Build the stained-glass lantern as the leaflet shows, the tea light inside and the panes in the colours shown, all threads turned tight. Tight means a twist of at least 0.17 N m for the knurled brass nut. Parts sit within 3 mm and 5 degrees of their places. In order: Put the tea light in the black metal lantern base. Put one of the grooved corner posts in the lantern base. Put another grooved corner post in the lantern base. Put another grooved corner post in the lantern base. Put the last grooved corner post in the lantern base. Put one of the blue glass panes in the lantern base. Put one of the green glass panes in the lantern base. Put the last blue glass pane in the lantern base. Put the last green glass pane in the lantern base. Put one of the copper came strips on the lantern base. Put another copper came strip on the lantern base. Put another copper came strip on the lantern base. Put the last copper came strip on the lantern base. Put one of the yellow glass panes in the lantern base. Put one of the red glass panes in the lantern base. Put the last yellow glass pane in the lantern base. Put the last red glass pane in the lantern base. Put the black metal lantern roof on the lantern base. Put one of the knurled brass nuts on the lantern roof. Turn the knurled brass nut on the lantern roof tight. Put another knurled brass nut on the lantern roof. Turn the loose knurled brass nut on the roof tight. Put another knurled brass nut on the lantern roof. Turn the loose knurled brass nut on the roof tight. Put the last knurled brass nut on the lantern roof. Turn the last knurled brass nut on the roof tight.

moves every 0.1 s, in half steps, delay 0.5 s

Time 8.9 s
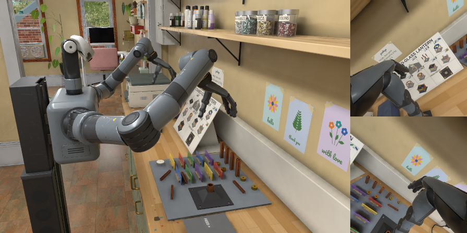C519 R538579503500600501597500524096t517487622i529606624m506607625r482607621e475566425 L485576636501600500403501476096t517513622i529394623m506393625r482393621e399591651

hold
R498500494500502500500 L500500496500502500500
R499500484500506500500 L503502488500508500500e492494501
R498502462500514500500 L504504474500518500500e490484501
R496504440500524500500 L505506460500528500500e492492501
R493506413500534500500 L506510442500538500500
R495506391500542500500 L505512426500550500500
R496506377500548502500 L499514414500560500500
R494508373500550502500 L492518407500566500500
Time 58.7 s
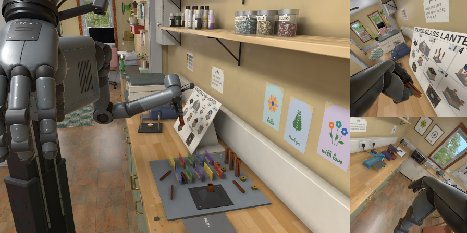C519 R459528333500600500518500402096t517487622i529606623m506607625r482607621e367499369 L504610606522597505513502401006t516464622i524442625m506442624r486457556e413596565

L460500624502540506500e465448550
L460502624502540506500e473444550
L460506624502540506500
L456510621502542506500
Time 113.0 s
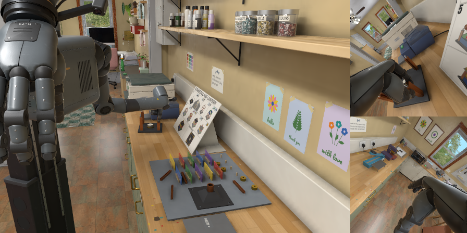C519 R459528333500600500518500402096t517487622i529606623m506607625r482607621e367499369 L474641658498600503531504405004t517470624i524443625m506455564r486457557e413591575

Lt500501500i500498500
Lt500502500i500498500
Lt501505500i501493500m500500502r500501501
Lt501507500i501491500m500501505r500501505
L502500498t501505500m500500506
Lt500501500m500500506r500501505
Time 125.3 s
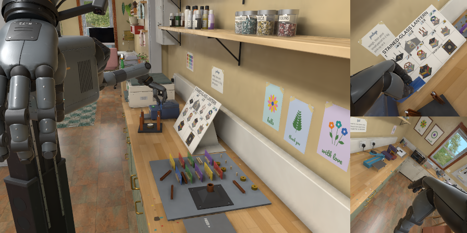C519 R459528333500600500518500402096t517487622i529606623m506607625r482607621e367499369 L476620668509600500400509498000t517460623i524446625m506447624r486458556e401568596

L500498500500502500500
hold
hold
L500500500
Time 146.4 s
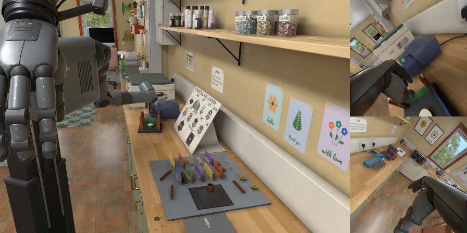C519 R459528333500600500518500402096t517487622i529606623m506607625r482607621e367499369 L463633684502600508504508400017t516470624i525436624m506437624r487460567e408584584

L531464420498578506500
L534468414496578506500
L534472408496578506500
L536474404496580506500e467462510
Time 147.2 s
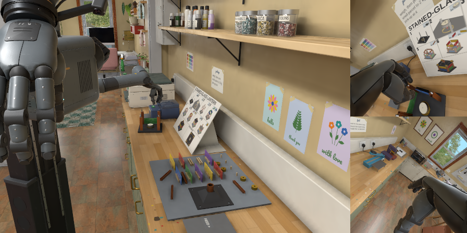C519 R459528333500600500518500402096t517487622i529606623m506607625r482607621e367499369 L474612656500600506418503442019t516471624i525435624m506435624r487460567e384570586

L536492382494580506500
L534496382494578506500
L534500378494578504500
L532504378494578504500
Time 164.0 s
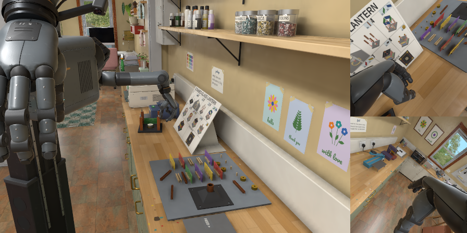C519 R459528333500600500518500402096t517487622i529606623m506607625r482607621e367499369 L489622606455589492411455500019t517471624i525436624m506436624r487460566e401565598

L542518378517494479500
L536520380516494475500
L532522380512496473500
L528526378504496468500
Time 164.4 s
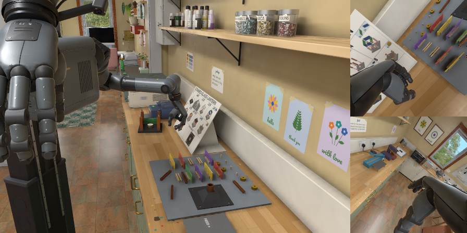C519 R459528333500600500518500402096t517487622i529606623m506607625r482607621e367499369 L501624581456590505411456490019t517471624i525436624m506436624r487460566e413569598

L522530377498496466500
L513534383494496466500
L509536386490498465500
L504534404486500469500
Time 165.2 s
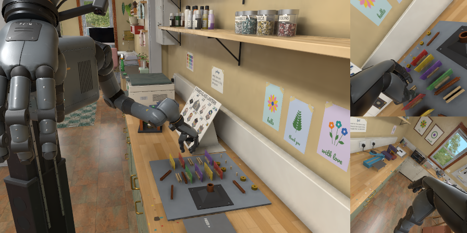C519 R459528333500600500518500402096t517487622i529606623m506607625r482607621e367499369 L514636526498600510402500479019t517471624i525436625m506436624r487460566e426587581

L500504498
hold
hold
hold
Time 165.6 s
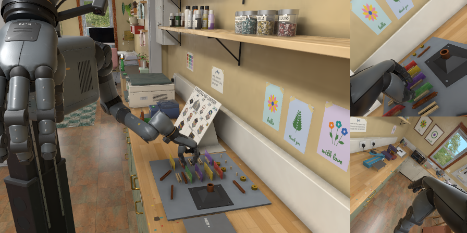C519 R459528333500600500518500402096t517487622i529606623m506607625r482607621e367499369 L514639516508600502403508479019t517471624i525436624m506436624r487460566e423591575

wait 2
L502508502
L502520502
L502530500
L502536500
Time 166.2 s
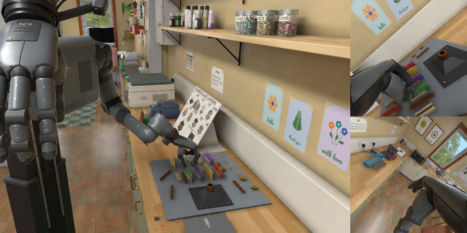C519 R459528333500600500518500402096t517487622i529606623m506607625r482607621e367498369 L514640516509600502403509479019t517471624i525436624m506436624r487460566e423591575

L502534500
L500526502
L500512502
L500504500
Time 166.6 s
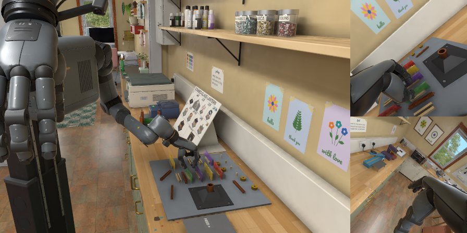C519 R459528333500600500518500402096t517487622i529606623m506607625r482607621e367498369 L515644516508600502403509479019t517471624i525436624m506436624r487460566e423591575

hold
hold
Lt500497500i500502500m500502500
Lt500494500i500504500m500505500
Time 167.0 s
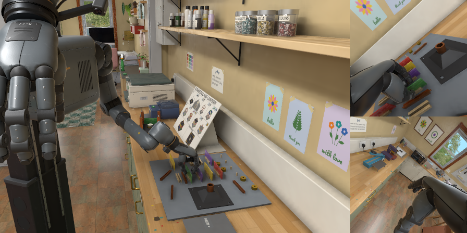C519 R459528333500600500518500402096t517487622i529606623m506607625r482607621e367498369 L515649516508600502403509479019t517471624i525436624m506436624r487460566e423592574

Li500504500
Lt500495500i500505500m500505500
Lt500495500i500505500m500505500
Lt500495500i500505500m500505500
Lt500495500i500505500m500505500
Lt500497500i500505500m500505500
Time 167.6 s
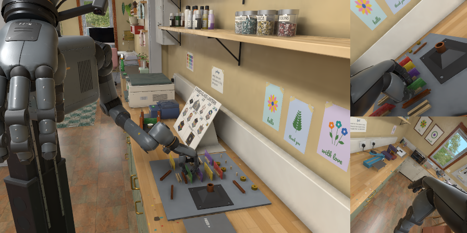C519 R459528333500600500518500402096t517487622i529606623m506607625r482607621e367498369 L515649516508600502403509479009t517466624i525439625m506440624r487460566e423592574

Lt500495498i500502499m500502499
Lt501486494i500505497m500505496r500500498
Lt503477490i499509495m500508494r500500497
Lt503477490i499511496m500510495
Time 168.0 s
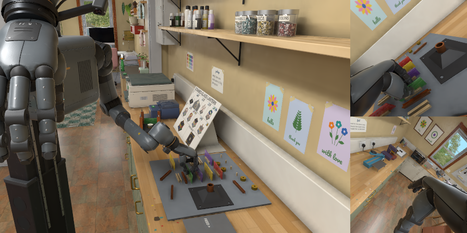C519 R459528333500600500518500402096t517487622i529606623m506607625r482607621e367498369 L515649516508600502403509479001t517462624i524444625m506445625r487460566e423592574

Li499511496m500510495r500500497
Lr500500497
hold
Lr500500497
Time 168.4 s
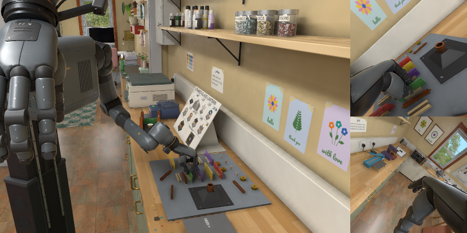C519 R459528333500600500518500402096t517487622i529606623m506607625r482607621e367498369 L515649516508600502403509479000t517460623i524445624m506445624r487460565e423592574

hold
L500498500
L500488500r500499498
L500474502500498500500
L500456506500496500500
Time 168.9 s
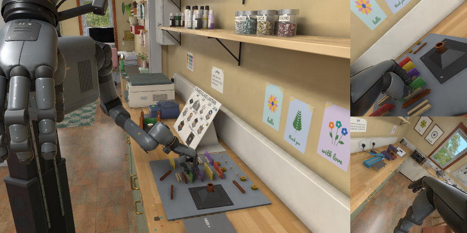C519 R459528333500600500518500402096t517487622i529606623m506607625r482607621e367498369 L515649516508600502403509479000t517459623i524445624m506446624r487460560e423592574

L499444512500494500500r500499499e501494512
L500448534500482500500
L498460558498470500500
L497462582498458500500
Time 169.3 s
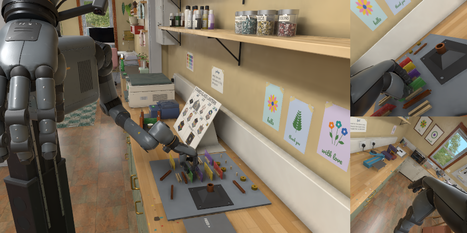C519 R459528333500600500518500402096t517487622i529606623m506607625r482607621e367498369 L515646516508600502403509479000t517459623i524445624m506446624r487459558e423592574

L494458602498450500500
L491458614498448500500e472494506
L487462617500448502500e473492508
L480466621500450502500e472492506
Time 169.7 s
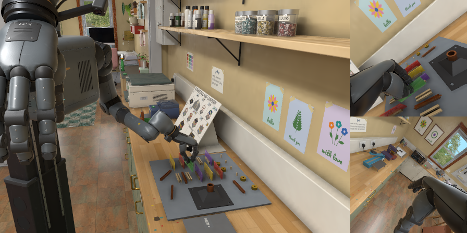C519 R459528333500600500518500402096t517487622i529606623m506607625r482607621e367499369 L515636523508600502406509466000t517459623i524445624m506446624r487458557e421591576

L476470621500452500500e468494504
L474474621500454500500e470492504
L470478620502458500500e472490504
L466480622502460500500e470488506
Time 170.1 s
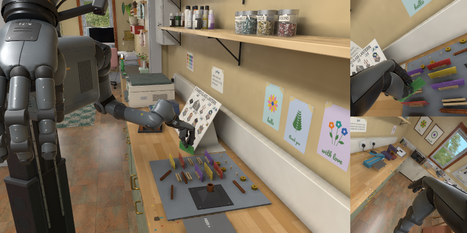C519 R459528333500600500518500402096t517487622i529606623m506607625r482607621e367499369 L513626549507600503428507431000t517459623i524445624m506446624r487458557e414589577

R500500500 L462484620502464500500e470488506
L458488620502466500500e470488506
L454490617502470502500e470486506
L450494617502472502500e470484506
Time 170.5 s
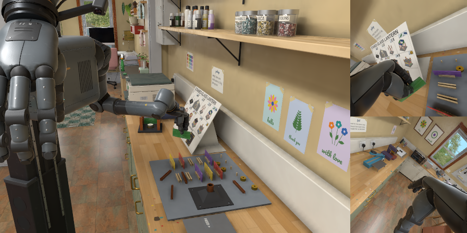C519 R459528333500600500518500402096t517487622i529606623m506607625r482607621e367498369 L507621575506600504454506412000t517459623i524445624m506446624r487458557e407588578

L449496615502474500500e470482506
L445498613502476500500e469482508
L443500611502480500500t504479491i499511495r500499499e469482508
L437504610502482500500e470480506
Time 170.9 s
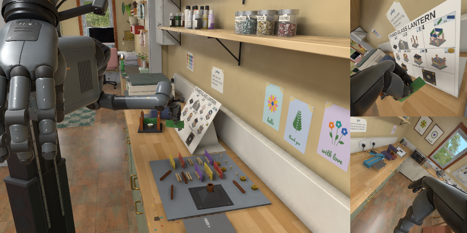C519 R459528333500600500518500402096t517487622i529606623m506607625r482607621e367499369 L499619598504600505474506404000t517459623i524445624m506446624r487458557e400585579

L433504608504486500500e470478506
L431506604504488502500e470478506
L430510598502490502500e472478504
L434510586502494500500e474480502
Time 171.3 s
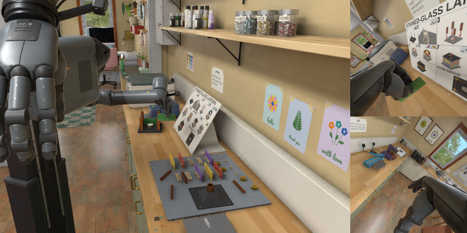C519 R459528333500600500518500402096t517487622i529606623m506607625r482607621e367499369 L487619623502600506491506401000t517459623i524445624m506446624r487458557e394581581

L441510570502496500500e478482503
L459506545
L476502527
L489502511502500500500
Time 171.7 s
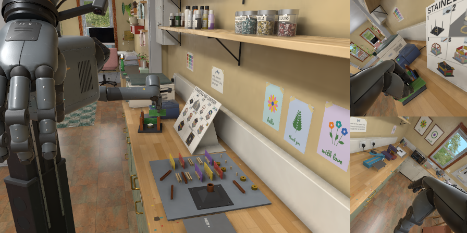C519 R459528333500600500518500402096t517487622i529606623m506607625r482607621e367499369 L473621645501600508500508400000t517459623i524445624m506446624r486457556e388576582

hold
L500500500
hold
hold
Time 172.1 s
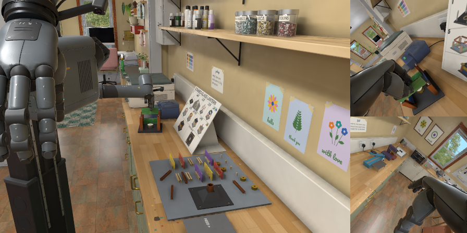C519 R459528333500600500518500402096t517487622i529606623m506607625r482607621e367499369 L463622657500600508502508400000t517459623i524445624m506446624r486457556e384573583

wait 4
L502500500
hold
hold
hold
L502506498502502506500
L502512498503504512500
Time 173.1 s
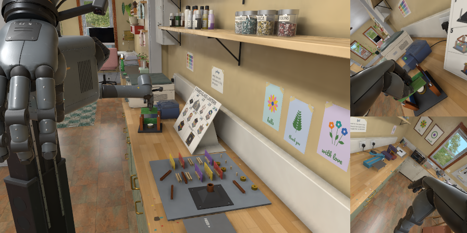C519 R459528333500600500518500402096t517487622i529606623m506607625r482607621e367499369 L463622657500600509502509400000t517459623i524445624m506446624r486457556e384573583

L504516498503506512500
L504518500501504508500
L502518500500502504500
L500514500
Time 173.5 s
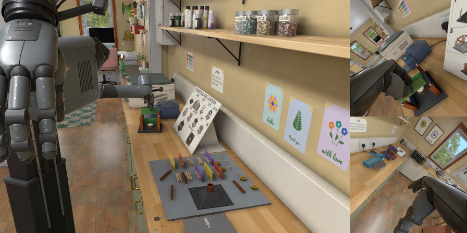C519 R459528333500600500518500402096t517487622i529606623m506607625r482607621e367499369 L463623657498600510501510400000t517459623i524445624m506446624r486457556e385573583

L502508500
L504504500
L504504500
L500508500500500498500
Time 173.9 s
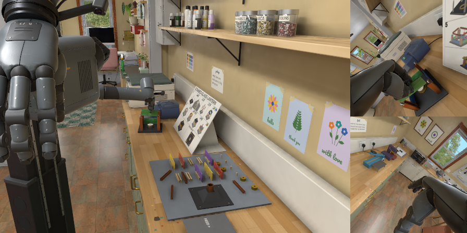C519 R459528333500600500518500402096t517487622i529606623m506607625r482607621e367499369 L464627657493599511498510401000t517459623i524445624m506446624r486457556e386574584

L500510500
L500508500500500496500
L500504500
hold
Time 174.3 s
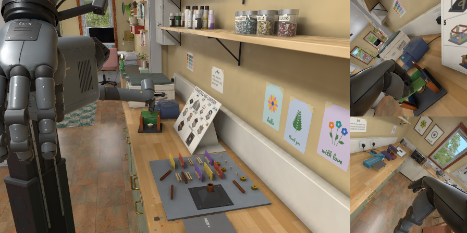C519 R459528333500600500518500402096t517487622i529606623m506607625r482607621e367499369 L464628657492599511498510401000t517459623i524445624m506446624r486457556e387574584

hold
L498506500500500496500
L496514500500500494500
L496524500500500494500
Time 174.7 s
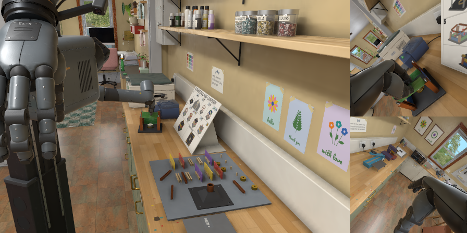C519 R459528333500600500518500402096t517487622i529606623m506607625r482607621e367499369 L464630657495599511498510401000t517460623i524445624m506446624r486457556e387575583

L496536500500500496500
L498552500e506510492
L498566500500500498500e512514493
L500560500e514516493
L500544500
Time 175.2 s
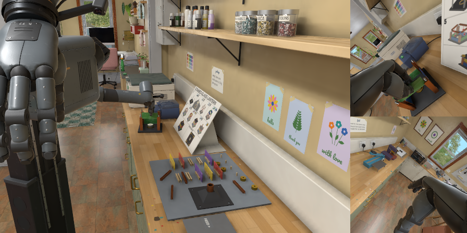C519 R459528333500600500518500402096t517487622i529606623m506607625r482607621e367499369 L463632657498599511498511401000t517460623i524445624m506446624r486457556e386576581

L500528500
L498518500
hold
hold
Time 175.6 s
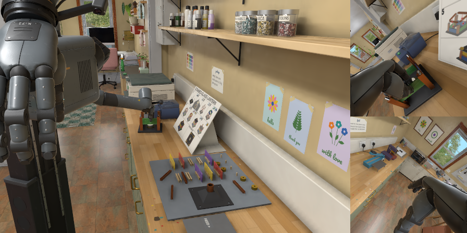C519 R459528333500600500518500402096t517487622i529606623m506607625r482607621e367499369 L463643657499599511498511401000t517460623i524445624m506446624r486457556e388579579

hold
Lt502489496i500506498m500505498
Lt500499500i500501500m500501500
L500500500t500501500i500499500m500499500
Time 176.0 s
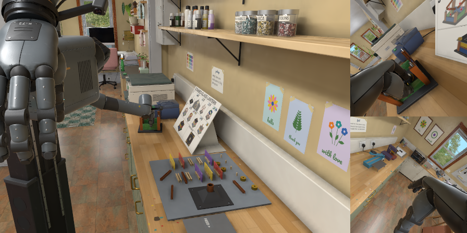C519 R459528333500600500518500402096t517487622i529606623m506607625r482607621e367499369 L463649656499599511498511401000t517459623i524445624m506446624r486457556e390580579

Lt500501500i500498500m500498500
Lt500501499m500498499
Lt500502500i500497500m500497500
Lt500508500i501493500m500494500r500501504
Li501494500m500494500r500503506
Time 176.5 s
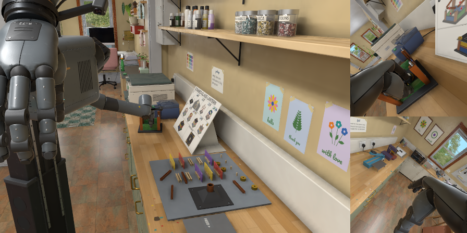C519 R459528333500600500518500402096t517487622i529606623m506607625r482607621e367499369 L463649657499599511498511401000t517461624i524445625m506445624r486457556e390580579

Lm500496500r500502507
Lr500501506
Lr500500504
Lr500500503
